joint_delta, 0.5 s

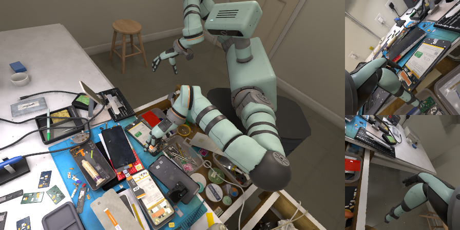R joints 153 44 -90 116 -123 99 -106, 505 34 834, -5 0 -100, 100 0 -5, 81, tips 13 -10 103, 18 89 104, 3 90 105. L joints -47 104 87 137 107 -114 138, 476 380 776, 0 0 -100, -68 -74 0, 61, tips 13 11 103, 13 -90 103, 5 -36 62. Torso joints 12. Camera 460 755 1342, -3 -67 -74, -98 -11 14

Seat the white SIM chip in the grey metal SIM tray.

R500500500499500500500500 L525498533484564455490499t500500500i500501501m501500500
